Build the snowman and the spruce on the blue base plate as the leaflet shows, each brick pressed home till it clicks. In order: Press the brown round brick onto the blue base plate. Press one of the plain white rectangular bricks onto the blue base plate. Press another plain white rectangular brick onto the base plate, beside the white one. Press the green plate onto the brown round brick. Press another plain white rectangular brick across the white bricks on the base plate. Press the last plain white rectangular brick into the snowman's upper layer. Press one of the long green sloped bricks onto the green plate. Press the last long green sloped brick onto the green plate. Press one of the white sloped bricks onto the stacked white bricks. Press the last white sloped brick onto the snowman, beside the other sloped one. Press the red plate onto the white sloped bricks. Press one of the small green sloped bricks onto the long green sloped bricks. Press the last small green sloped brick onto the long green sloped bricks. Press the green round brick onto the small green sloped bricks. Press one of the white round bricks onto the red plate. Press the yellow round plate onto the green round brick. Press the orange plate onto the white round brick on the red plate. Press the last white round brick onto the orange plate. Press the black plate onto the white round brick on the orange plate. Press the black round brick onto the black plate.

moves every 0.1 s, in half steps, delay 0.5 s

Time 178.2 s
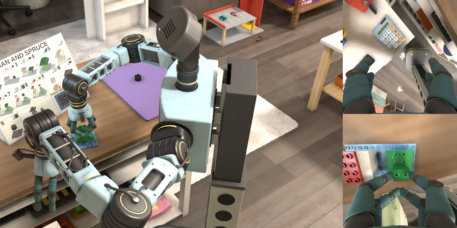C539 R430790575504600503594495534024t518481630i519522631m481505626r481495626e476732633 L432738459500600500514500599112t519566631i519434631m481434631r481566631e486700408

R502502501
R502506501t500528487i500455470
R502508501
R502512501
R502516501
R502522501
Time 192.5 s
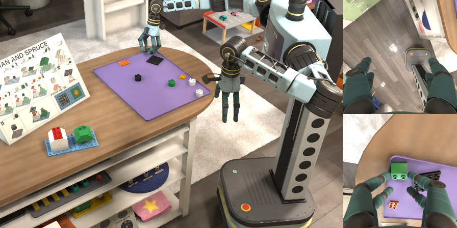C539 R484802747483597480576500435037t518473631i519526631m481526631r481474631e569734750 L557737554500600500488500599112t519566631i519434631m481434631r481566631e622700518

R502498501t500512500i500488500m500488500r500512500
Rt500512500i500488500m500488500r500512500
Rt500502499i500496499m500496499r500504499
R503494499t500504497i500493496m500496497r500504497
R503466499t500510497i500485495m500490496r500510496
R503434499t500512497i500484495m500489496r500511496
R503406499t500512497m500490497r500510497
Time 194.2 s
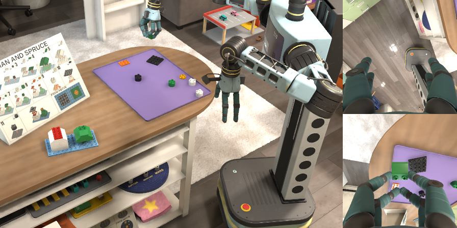C539 R484778747483597481576500435026t518479631i519521631m481506627r481494627e570725754 L557737554500600500488500599112t519566631i519434631m481434631r481566631e622700518

Ri500469486m500487493r500513493 B502506498
Rt500520492i500468485m500486492r500514492 B505516494
Rt500521492i500467484m500485491r500515491 B508527489
Rt500522491i500466483m500484490r500516490 B512537484
Ri500465482m500483490r500517490 B515546481
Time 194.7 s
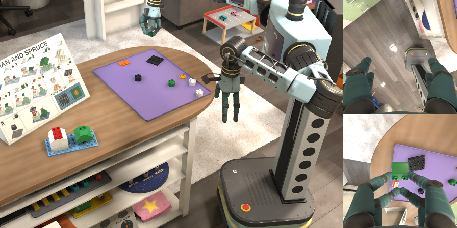C539 R484776747483597481576500435025t518480631i519521631m481506627r481494627e570724754 L557737554500600500488500599112t519566631i519434631m481434631r481566631e622700518

Rt500523490i500464481m500482489r500518489 B518554478
Rt500524490i500463480m500481488r500519488 B519559476
Rt500524489i500462479m500480487r500520487 B521562474
Rt500525489i500461478m500479487r500521487 B521563474
Rt500526488i500460477m500478486r500521486 B521563474
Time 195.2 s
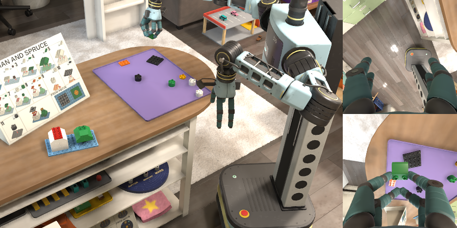C539 R486776738482597481573500431025t518480631i519521631m481505627r481495627e572724740 L550737542500600500493500600112t519566631i519434631m481434631r481566631e613701502

Ri500459476m500477485r500522485 B519560476
Rt500527487i500458475m500477484r500523484 B518555478
Ri500457474m500476483r500524483 B516548480
Rt501528486i500456472m500475482r500525482 B513539483
B509529488
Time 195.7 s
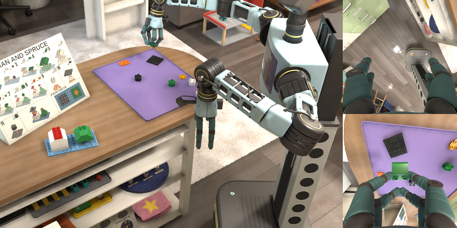C539 R488776718481597483566500425025t518480631i519521631m481505627r481495627e574724713 L532738516500600500502500600112t519566631i519434631m481434631r481566631e592700472

Rt500529485i500455470m500473480r500527480 B506519493
B503509496
B504505497
B511509496
B519516493
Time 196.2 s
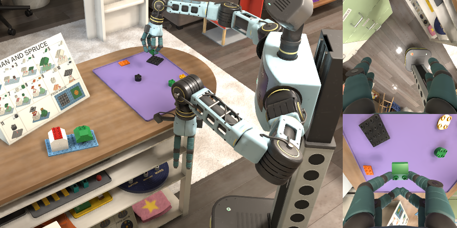C539 R487776702480597485560500420024t519480630i519521631m481505626r481495626e573724692 L518738498500600500509500600112t519566631i519434631m481434631r481566631e575700451

B527523490
B534529487
B541535485
B545539483
B549541481
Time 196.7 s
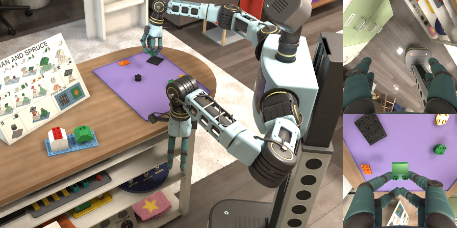C539 R484776701479597485559500419024t518481630i519521631m481505626r481495626e570724688 L511737496500600500511500599112t519566631i519434631m481434631r481566631e567700447

B551543480
B552544480
B552544480
B550543481
B547540482
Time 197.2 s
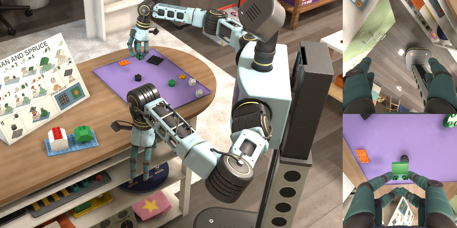C539 R467776691478597486554500416024t518481630i519521631m481505626r481495626e553724674 L480737485500600500517500598112t519566631i519434631m481434631r481566631e536700433

B543536484
B537531486
B530526488
B523520491
B515513494
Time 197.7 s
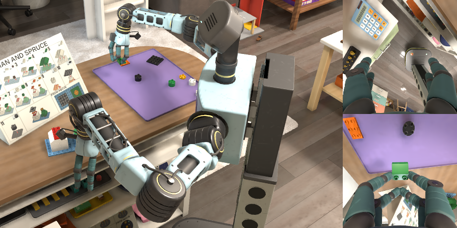C539 R448776682478597488548500412024t518481630i519521631m481505626r481495626e531724659 L448738476500600500524500597112t519566631i519434631m481434631r481566631e497700420

B507506497
hold
hold
hold
hold
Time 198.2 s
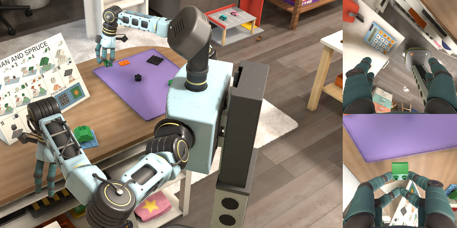C539 R436776678477597489545500411024t518481630i519521631m481505626r481495626e519724651 L429738471500600500528500596112t519566631i519434631m481434631r481566631e476701413

hold
hold
hold
hold
hold
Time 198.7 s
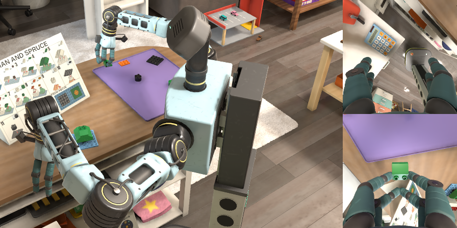C539 R437776678477597489545500410024t518481630i519521631m481505626r481495626e518724651 L429737472500600500528500596112t519566631i519434631m481434631r481566631e475700413

hold
R497490464500486500500
R496482427500470500500
R491476386500452500500
R490478357500440500500
R486484341500432500500
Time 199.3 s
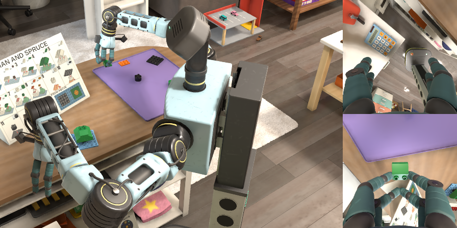C539 R437776678477597489544500410024t518481630i519521631m481505626r481495626e518724651 L429737472500600500528500596112t519566631i519434631m481434631r481566631e475700413

R486490334498428499500
R485494332498426499500t501529486i499454469
R486496330498426499500
R486498330498426499500
R486500330498426499500
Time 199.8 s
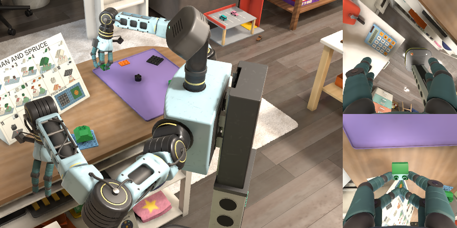C539 R435773661480597484565501424024t518481630i519521631m481505626r481495626e520724651 L429737472500600500528500596112t519566631i519434631m481434631r481566631e475700413

R486500330498426499500
R486502330498426499500
R486510330497428501500e417506449
R486520334497430501500e415510439
R488530350499436502500
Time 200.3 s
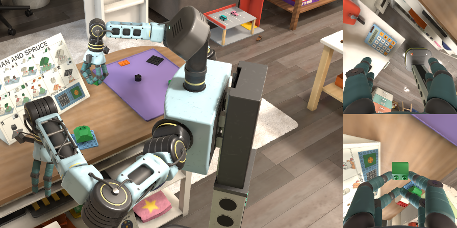C539 R431773625492597476595500468024t519481630i519521631m481505626r481495626e512726648 L428737472500600500528500596112t519566631i519434631m481434631r481566631e475700413

R491538371499444502500
R494540404499458502500
R497538434500472500500
R500530463
R501520483
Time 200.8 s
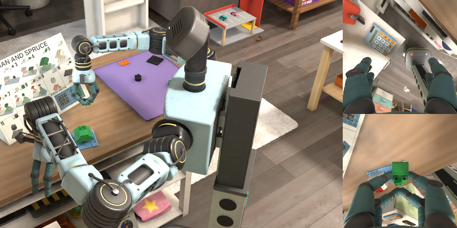C539 R429775596503597475599500511024t519481630i519521631m481505626r481495626e496728638 L428738472500600500528500596112t519566631i519434631m481434631r481566631e475700413

R502512494499498502500
R503508499
hold
hold
hold
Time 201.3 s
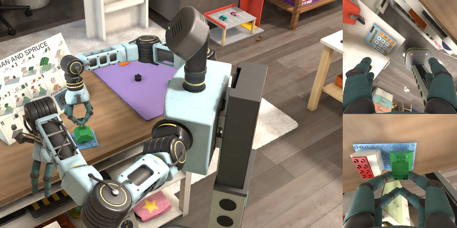C539 R427782579509597477594499535024t519481630i519521631m481505626r481495626e489731630 L428738472500600500528500596112t519566631i519434631m481434631r481566631e475700413

hold
hold
hold
R503500503
Rt499528487i501454468
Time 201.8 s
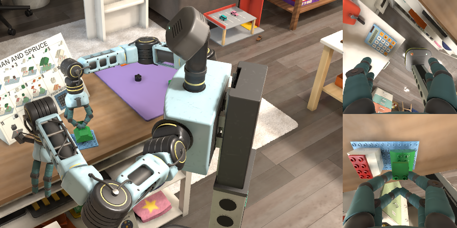C539 R427783579509597476594500535024t519481630i519521631m481505626r481495626e489732630 L428738472500600500528500596112t519566631i519434631m481434631r481566631e475701413

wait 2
R503500514499496497500
R505502526498494495500
R505514524
R505526515
R505528504
R504522502
hold
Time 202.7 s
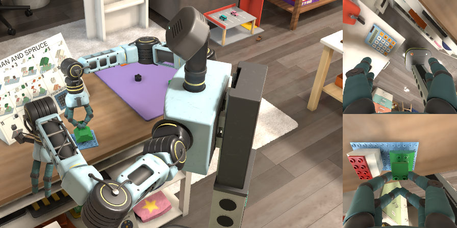C539 R427784581510597476593499536024t518480630i519521631m481505626r481495626e489732631 L428738472500600500528500596112t519566631i519434631m481434631r481566631e475701413

R502506501
hold
hold
hold
R503500499502502501500
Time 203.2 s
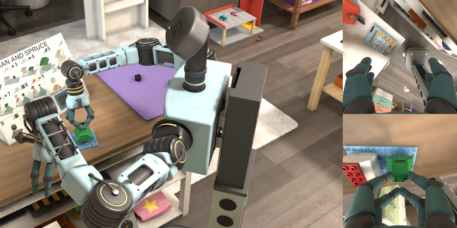C539 R428788582512596476593498537024t518480630i519521631m481505626r481495626e490734631 L428738472500600500528500596112t519566631i519434631m481434631r481566631e475701413

R503502497504504502500
hold
R503502499502504501500
R502504501
R502506501
R502512501
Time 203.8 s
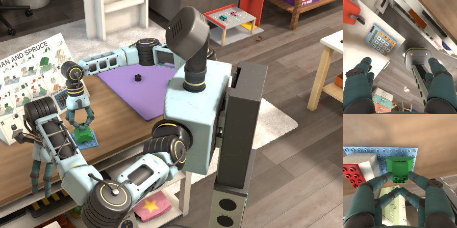C539 R428788582511597476593498537024t518480630i519521631m481505626r481495626e490734631 L428738472500600500528500596112t519566631i519434631m481434631r481566631e475701413

R502518501
R501524503
R501528503
R501526503
R501522503t501530484i500455471
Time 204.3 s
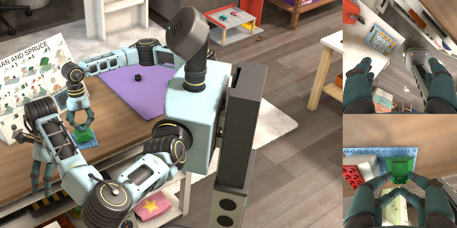C539 R428790582511597477594498535024t518480630i519521631m481505626r481495626e490734631 L429737472500600500528500596112t519566631i519434631m481434631r481566631e475700413

R501512503
R501504503
R503502503
hold
R504502502
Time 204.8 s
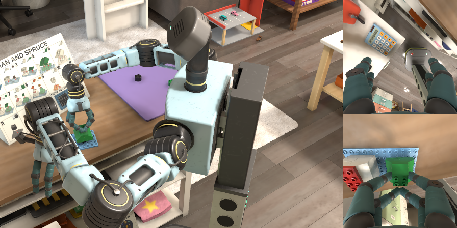C539 R428791582510597478594499535024t518481630i519521631m481505626r481495626e490735630 L429737471500600500528500596112t519566631i519434631m481434631r481566631e475700413

hold
hold
R502500501500500500500
hold
hold
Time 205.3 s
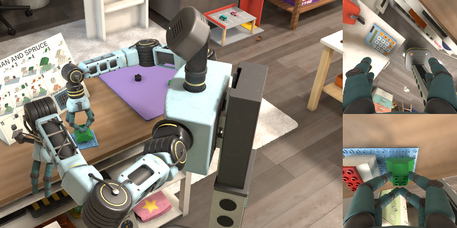C539 R428790582511597477594498535024t519481630i519521631m481505626r481495626e490734630 L428738472500600500528500596112t519566631i519434631m481434631r481566631e475700413

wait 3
Rm500474480r500526480
Rm500475480r500525480
Rt500528486i500456473m500476481r500524481
Rt500514495i500476491m500489493r500511493
Rt500499500i500501500m500504500r500496500
Rt500498500i500502500m500506501r500494501
R502500501t500496500i500504500m500508501r500492501
Rt500492501i500507500m500517503r500483503
Rt500490500i500508499m500517503r500483503
Rt500496500i500503499m500514503r500485503
Rm500509502
Ri500498500
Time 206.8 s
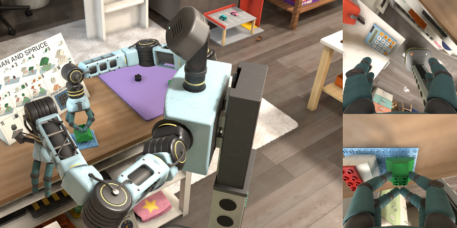C539 R428790582511597478594498535029t519478630i519524631m481509627r481491627e489734630 L428738472500600500528500596112t519566631i519434631m481434631r481566631e475700413

Rt500501501r500498501
hold
hold
hold
R502494501t500499500i500501500r500499500
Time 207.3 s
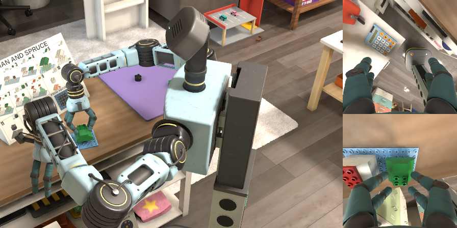C539 R428790582511597477594498535042t519471630i519530631m481527630r481473630e490734630 L428737472500600500528500596112t519566631i519434631m481434631r481566631e475701413

R504474502t500497499i500503500m500502500r500498500
R507452505
R524442525t500498500
R547442548502500501500r500499500
R574454578506500502500
R593462599507500503500
R605474613507500503500
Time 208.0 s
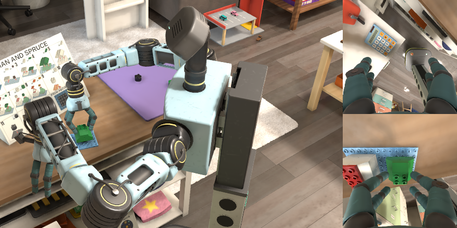C539 R428788582511597478594498535044t519469631i519530631m481530631r481470631e490733631 L428738472500600500528500596112t519566631i519434631m481434631r481566631e475701413

R613484618507500503500
R615492619508502501500
R616496622508502501500
R616498622508500501500
R616500622508500501500
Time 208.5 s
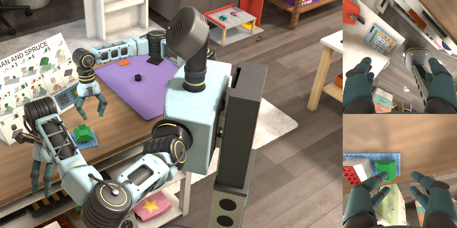C539 R442778598507598481594500535046t519469631i519531631m481530631r481469631e503729643 L428737472500600500528500596112t519566631i519434631m481434631r481566631e475701413

R616500622510500502500
R616500622510500502500
R616500622510500502500
R617500620508502501500
R615498619508502501500
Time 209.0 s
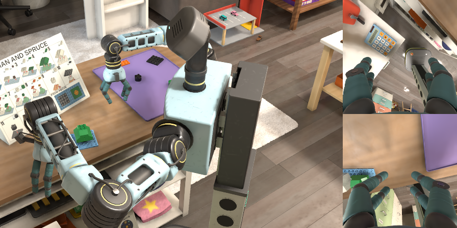C539 R462778620505599485594500534046t519469631i519531631m481530631r481469631e531724654 L428737472500600500528500596112t519566631i519434631m481434631r481566631e475700413

R615500619510502502500e607462462
R615506619510500502500
R612514618510500502500
R609536614510500502500
R603554607510502502500
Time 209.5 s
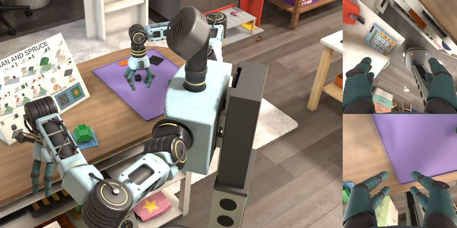C539 R484778643503600491594501533046t519469631i519531631m481530631r481469631e559714651 L429737472500600500528500596112t519566631i519434631m481434631r481566631e475700413

R590570591
R573576574508502501500
R552570552
R534558533
R517540516
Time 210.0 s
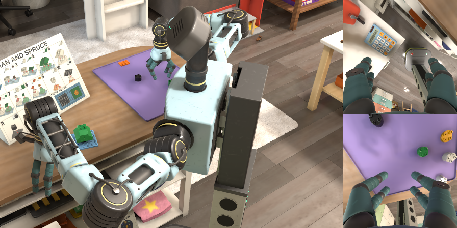C539 R505782666501600496594501533046t519469631i519531631m481530631r481469631e574708644 L429737472500600500528500596112t519566631i519434631m481434631r481566631e475700413

R508524506
R504512502
hold
hold
hold
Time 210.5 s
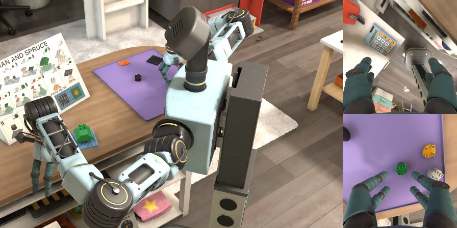C539 R515796677500600499595500532046t519469631i519531631m481530631r481469631e575708643 L428737472500600500528500596112t519566631i519434631m481434631r481566631e475700413

hold
hold
hold
R500498496
hold
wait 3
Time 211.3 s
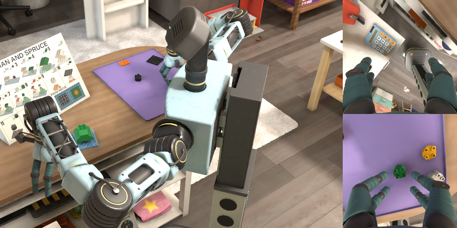C539 R515797677500600500595500532046t519469631i519531631m481530631r481469631e575708643 L428737472500600500528500596112t519566631i519434631m481434631r481566631e474700413

R502516494t500503500i500496500m500496500r500505500
R504532491t500512497i500483496m500483496r500518496e499510502
R504538491t500505499i500492499m500493499r500508499
R502532494t500499501i500501501m500502501r500498501
Rt500495502i500507502r500492502
hold
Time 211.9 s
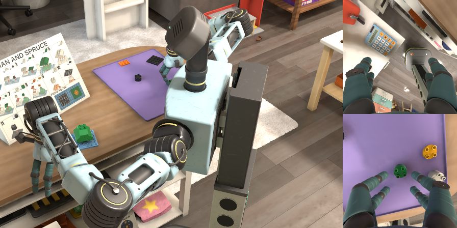C539 R515798677500600500595500532043t519470631i519529631m481529631r481471631e575708644 L429737472500600500528500596112t519566631i519434631m481434631r481566631e475700413

Rt500499500
hold
hold
R501500498t500513500i500488500m500488500r500512500
R499500497
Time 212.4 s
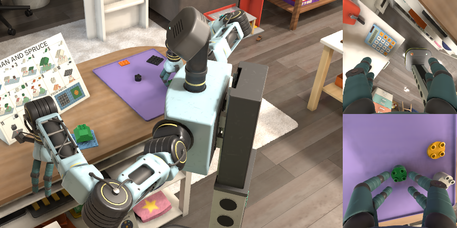C539 R515803676500600500595500532038t519472631i519527631m481527631r481473631e574710644 L428737472500600500528500596112t519566631i519434631m481434631r481566631e474701414

Rt500509500i500491500m500491500r500509500
R499494497t500507497i500487496m500489496r500511496
R501472498t500518491i500470485m500476487r500524487
R499444497t500527485i500458474m500465477r500535477
R491418485500502500500i500458473m500472480r500528480
R477406471t500530485i500456472m500474482r500526482
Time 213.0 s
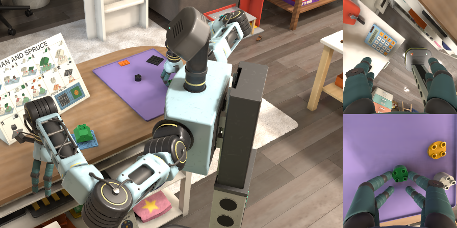C539 R515803676500600500595500532027t519479632i519523632m481517631r481483631e573710645 L428737472500600500528500596112t519566631i519434631m481434631r481566631e474701414

R455402447500504500500
R434404425500504500500i500455471
R418416405500506500500e479510515
R406434392498506499500e463522528
R397458382498506499500
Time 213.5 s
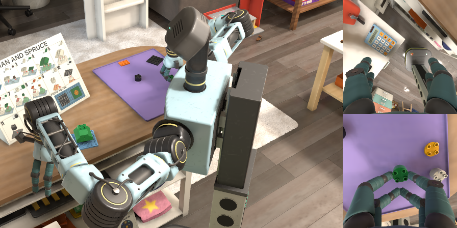C539 R513791673500600500595500531024t519481630i519521631m481505625r481495625e576707642 L429737472500600500528500596112t519566631i519434631m481434631r481566631e474701414

R394478378498506499500
R391490375500508500500
R392496373500508500500
R392498373499508502500
R392498373499506502500
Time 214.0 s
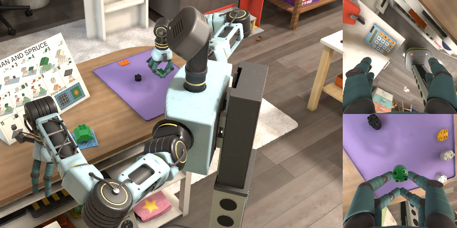C539 R498778657500600500596500528024t519481630i519521631m481505626r481495626e572709645 L429737472500600500528500596112t519566631i519434631m481434631r481566631e474700414

R391498375499506502500
R391498375499508502500e344546500
R391498375499508502500e338540483
R392498373499508502500e340534468
R392498373499506502500e344534453
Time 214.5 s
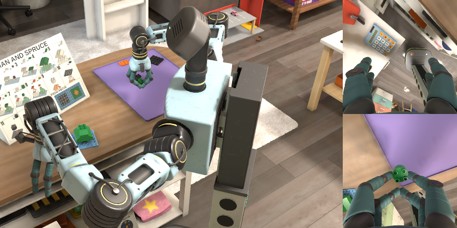C539 R476777633501600501597499523024t519481630i519521631m481505626r481495626e549718654 L428737472500600500528500596112t519566631i519434631m481434631r481566631e475700413

R392500373499506502500e348530437
R391504375499508502500
R393508376499508502500
R402512386
R416514400499506502500
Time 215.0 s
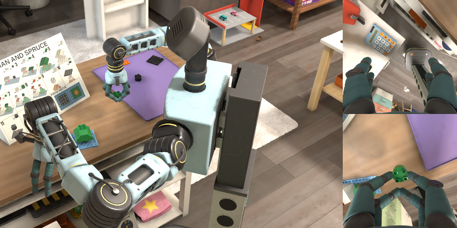C539 R455777609501600500598499518024t519481630i519521631m481505626r481495626e518726650 L428737472500600500528500596112t519566631i519434631m481434631r481566631e475701413

R434514423
R453516446
R474514470
R488512486
R497508497
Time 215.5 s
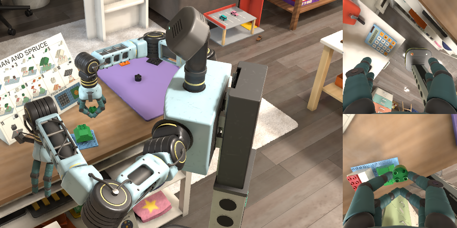C539 R433778584502600500599498513024t519481630i519521631m481505626r481495626e492730634 L428738472500600500528500596112t519566631i519434631m481434631r481566631e475700413

hold
hold
hold
Rt499529486i500455470
hold
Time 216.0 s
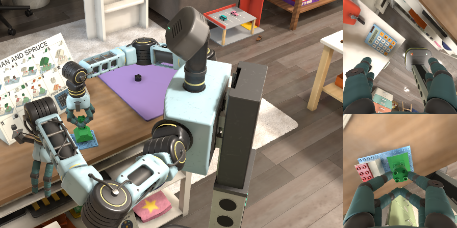C539 R428781578501600500599499513024t519481630i519521631m481505626r481495626e486731627 L428738472500600500528500596112t519566631i519434631m481434631r481566631e475701413

hold
hold
R503500503
hold
hold
R503498503
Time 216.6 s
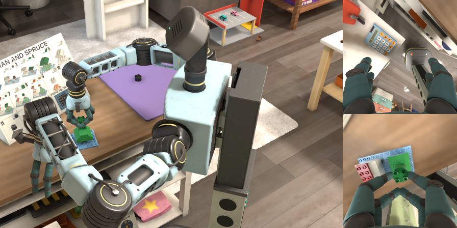C539 R428781578501600500599499513024t518481630i519521631m481505626r481495626e486731628 L428738472500600500528500596112t519566631i519434631m481434631r481566631e475701413

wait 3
R500512500503502497500
R501522498504504495500
R501524498504504495500
R501518498503502497500
R500510500
R502506501
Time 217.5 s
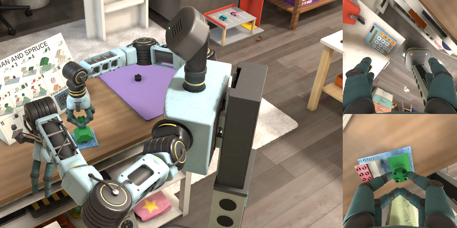C539 R428781579501600500599499512024t518481630i519521631m481505626r481495626e486732628 L428738472500600500528500596112t519566631i519434631m481434631r481566631e475701413

hold
hold
Rt501528487i499455469
hold
hold
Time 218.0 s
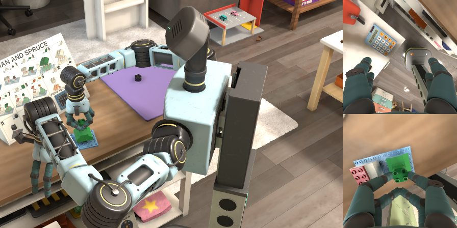C539 R428785579503600502599496511024t518481630i519521631m481505626r481495626e485733626 L428738472500600500528500596112t519566631i519434631m481434631r481566631e475701413

R502500501
R502502501
R502504501
R502508501
R504512502
